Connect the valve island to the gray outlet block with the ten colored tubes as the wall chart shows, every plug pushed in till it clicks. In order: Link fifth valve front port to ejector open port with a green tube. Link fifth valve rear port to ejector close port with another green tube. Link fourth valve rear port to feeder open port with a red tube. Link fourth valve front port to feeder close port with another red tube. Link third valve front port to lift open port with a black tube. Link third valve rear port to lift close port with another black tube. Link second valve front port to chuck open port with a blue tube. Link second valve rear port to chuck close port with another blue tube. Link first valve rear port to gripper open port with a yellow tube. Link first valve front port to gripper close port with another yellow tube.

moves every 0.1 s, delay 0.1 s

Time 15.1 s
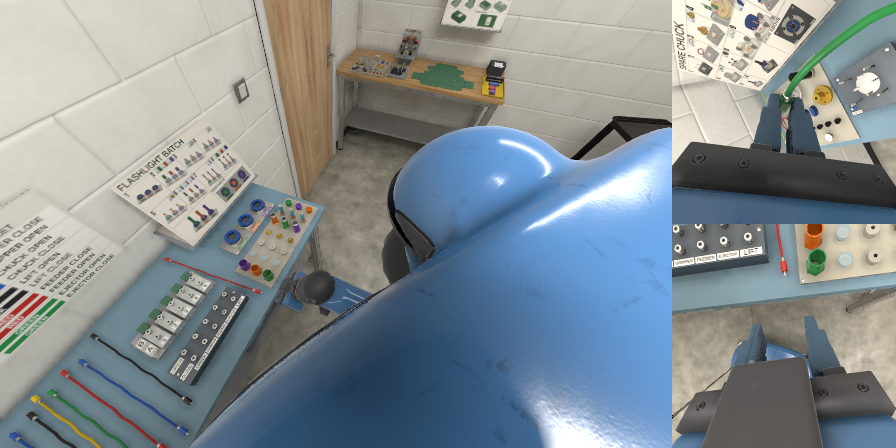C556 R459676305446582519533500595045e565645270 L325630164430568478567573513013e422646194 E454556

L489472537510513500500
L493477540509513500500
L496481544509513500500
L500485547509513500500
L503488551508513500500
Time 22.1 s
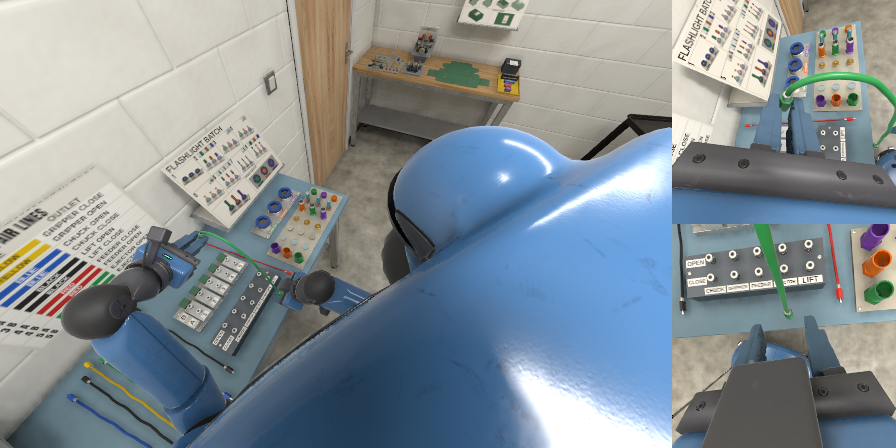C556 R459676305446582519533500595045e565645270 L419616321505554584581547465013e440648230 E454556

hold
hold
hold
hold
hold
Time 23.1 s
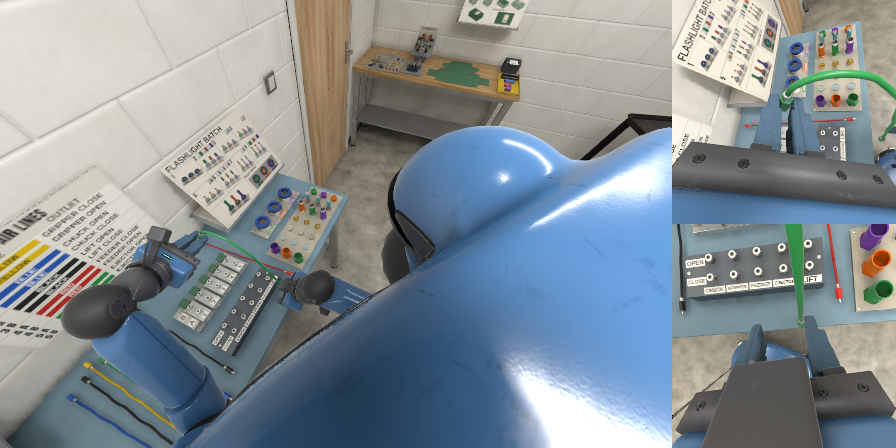C556 R459676305446582519533500595045e565645270 L419616320505554584581547465013e440648229 E454556

hold
hold
hold
hold
hold
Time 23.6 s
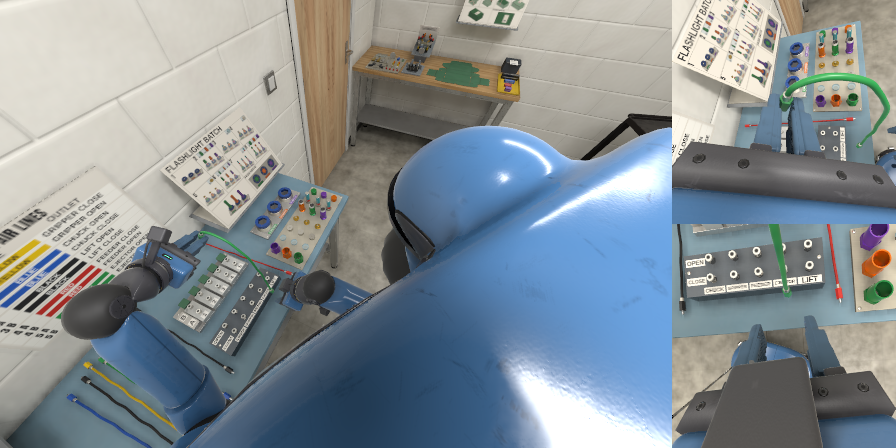C556 R459676305446582519533500595045e565645270 L419616320505554584581547465013e440648229 E454556

hold
hold
hold
hold
hold
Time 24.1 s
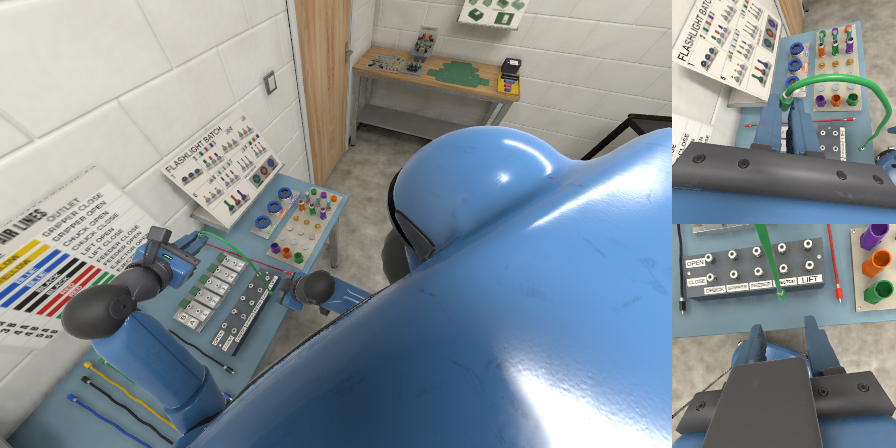C556 R459676305446582519533500595045e565645270 L419616320505554584581547465013e440648229 E454556

hold
hold
hold
hold
hold
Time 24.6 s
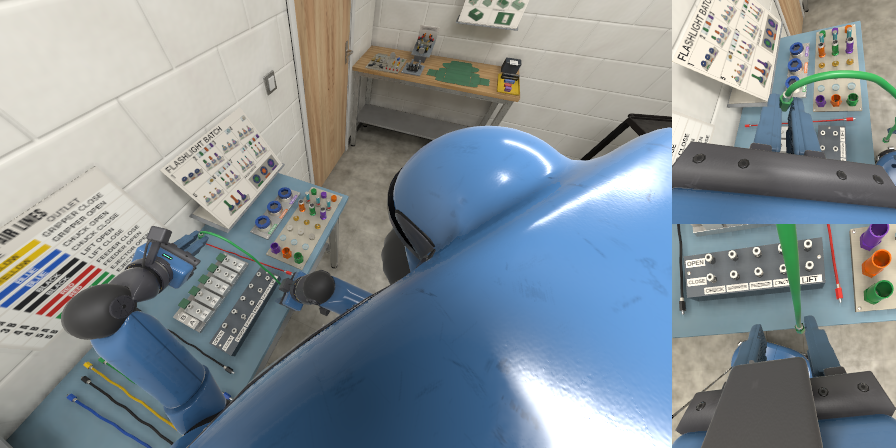C556 R459676305446582519533500595045e565645270 L419616320505554584581547465013e440648229 E454556

hold
hold
hold
hold
hold
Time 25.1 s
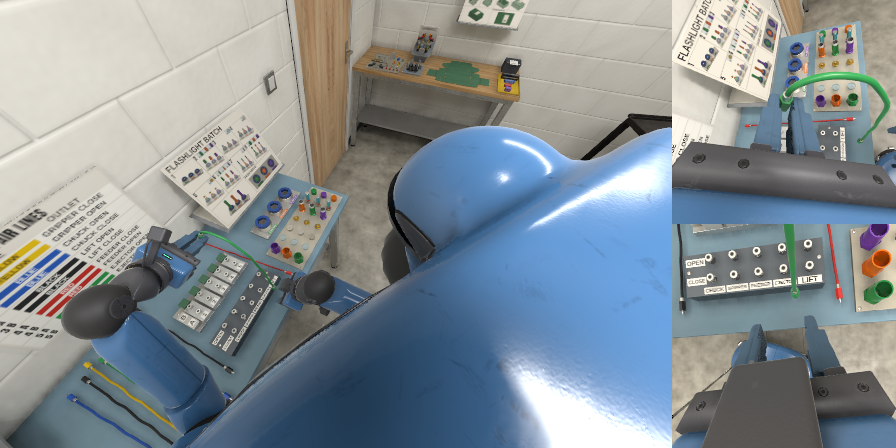C556 R459676305446582519533500595045e565645270 L419616320505554584581547465013e440648229 E454556

hold
hold
hold
hold
hold
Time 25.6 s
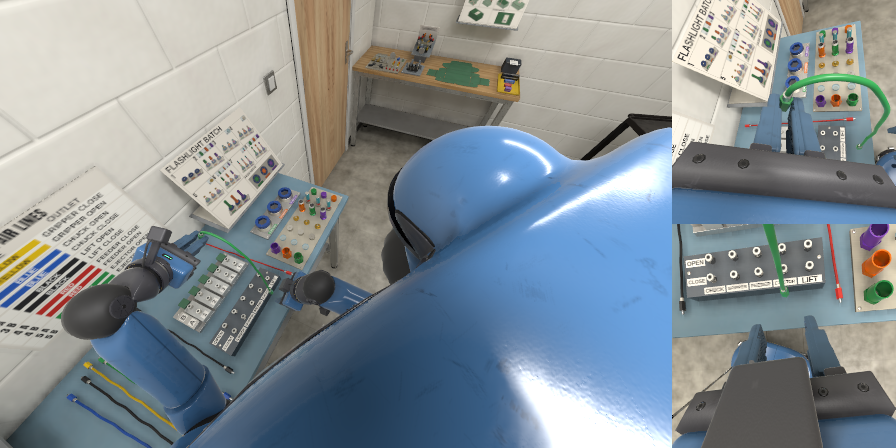C556 R459676305446582519533500595045e565645270 L419616320505554584581547465013e440648229 E454556

hold
hold
hold
hold
hold
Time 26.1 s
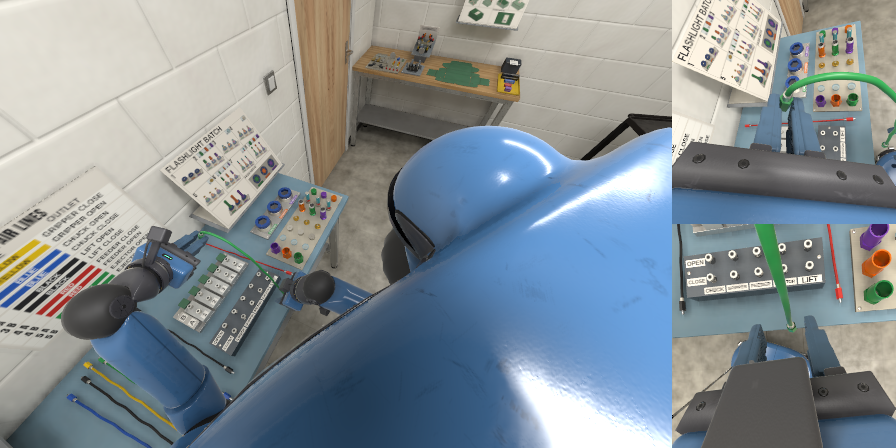C556 R459676305446582519533500595045e565645270 L419616320505554584581547465013e440648229 E454556

hold
hold
hold
hold
hold
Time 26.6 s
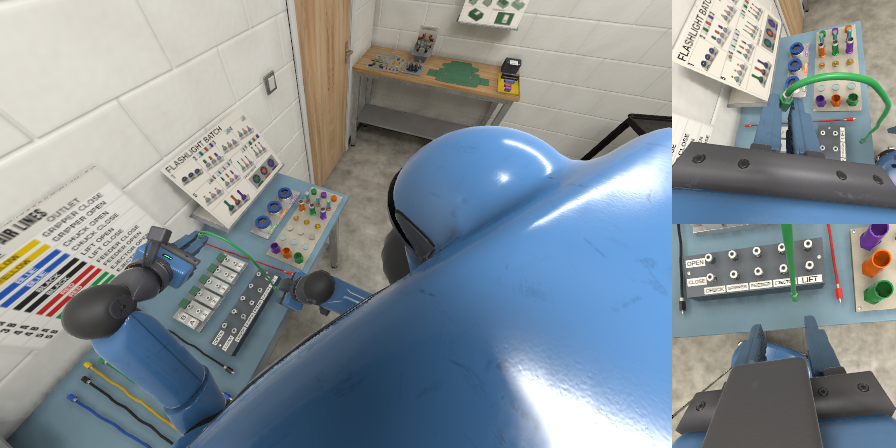C556 R459676305446582519533500595045e565645270 L419616320505554584581547465013e440648229 E454556

hold
hold
hold
hold
hold
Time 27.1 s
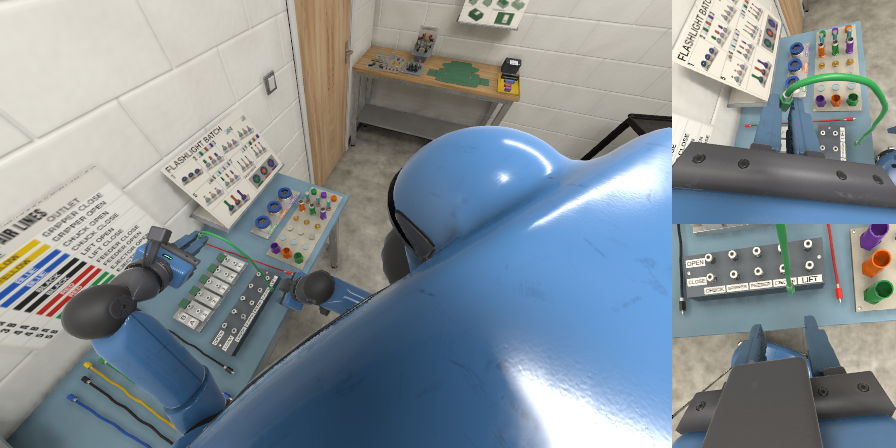C556 R459676305446582519533500595045e565645270 L419616320505554584581547465013e440648229 E454556

hold
hold
hold
hold
hold
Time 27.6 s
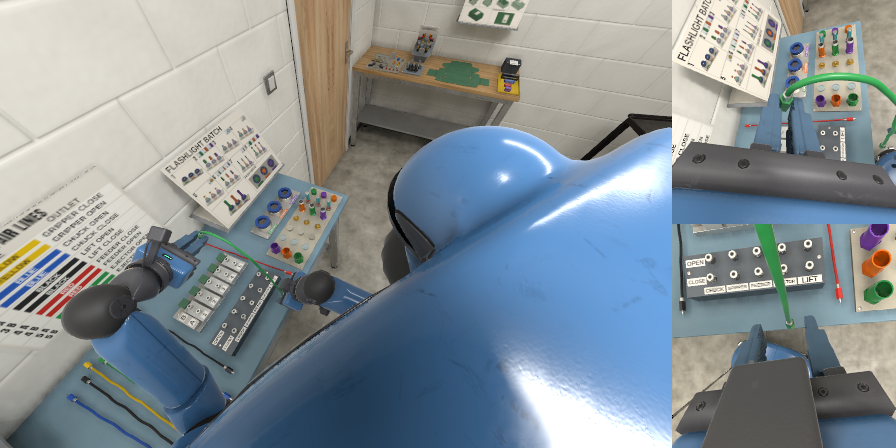C556 R459676305446582519533500595045e565645270 L419616320505554584581547465013e440648229 E454556

hold
hold
hold
hold
hold
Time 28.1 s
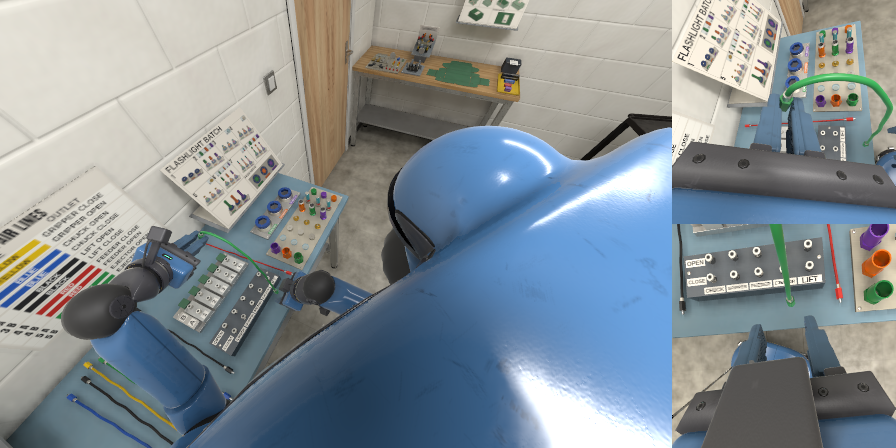C556 R459676305446582519533500595045e565645270 L419616320505554584581547465013e440648229 E454556

hold
hold
hold
hold
hold
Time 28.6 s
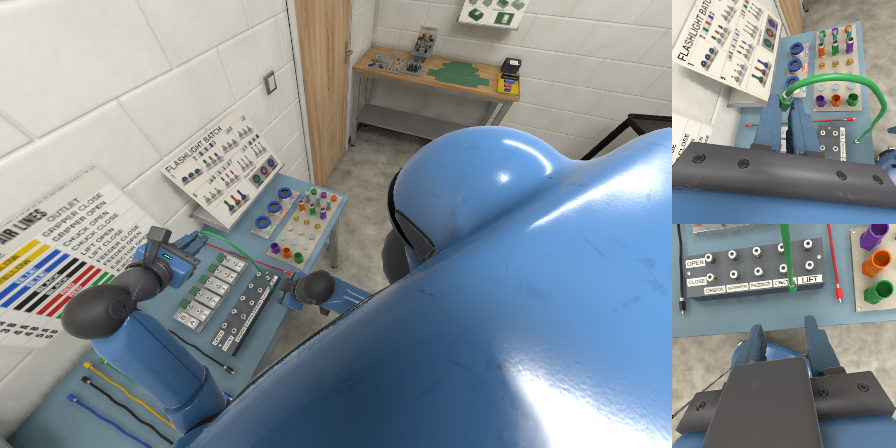C556 R459676305446582519533500595045e565645270 L419616320505554584581547465013e440648229 E454556

hold
hold
hold
hold
hold
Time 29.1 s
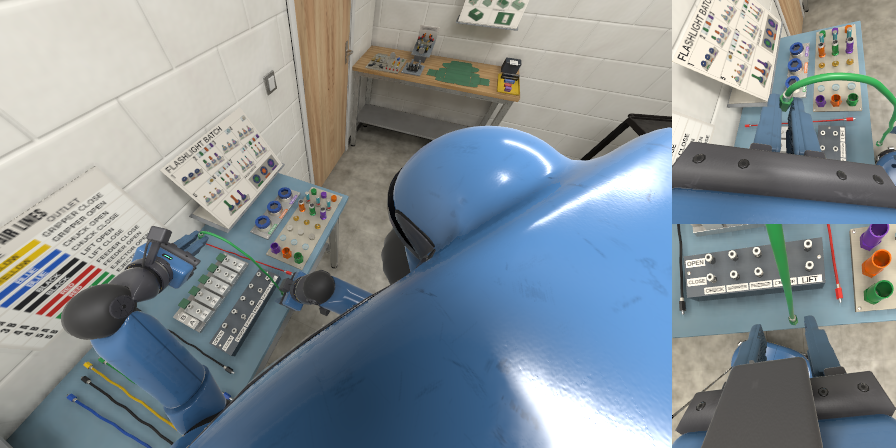C556 R459676305446582519533500595045e565645270 L419616320505554584581547465013e440648229 E454556

hold
hold
hold
hold
hold
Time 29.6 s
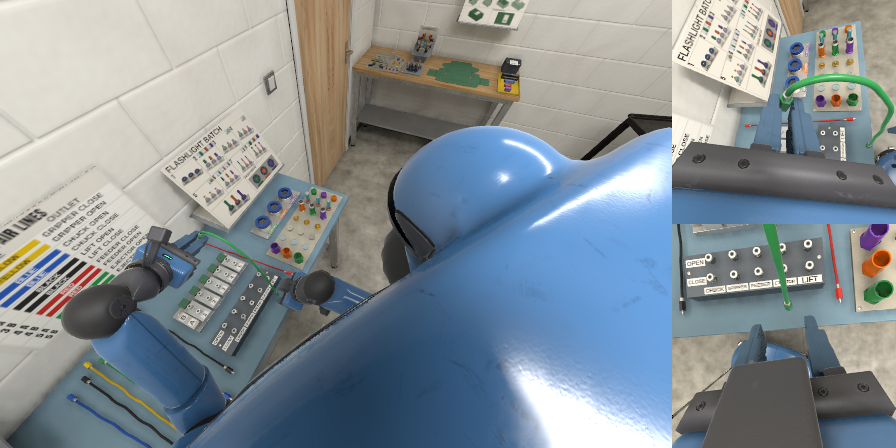C556 R459676305446582519533500595045e565645270 L419616320505554584581547465013e440648229 E454556

hold
hold
hold
hold
hold
